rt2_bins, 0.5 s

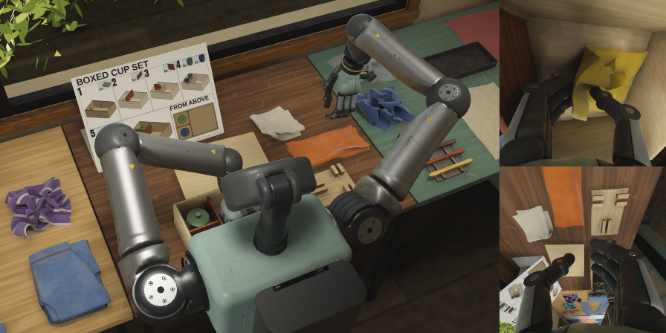R 486 -428 258, 0 22 -98, -100 -1 -1, 24, tips 0 -22 145, 23 20 146, 0 20 146, -23 20 147. L 361 -103 36, 0 -18 -98, 1 -98 18, 21, tips 0 20 145, 23 -19 147, 0 -19 147, -23 -19 147. Base. Camera -522 378 1554, 55 -30 -78, -42 -91 5

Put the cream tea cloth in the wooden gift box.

0 128 128 128 128 128 128 205 128 128 128 128 128 128 128 128 128 128 128 128 128 131 128 144 128 128 211 128 128 128 128 128 128 128 128 128 128 128 128 128 128 128
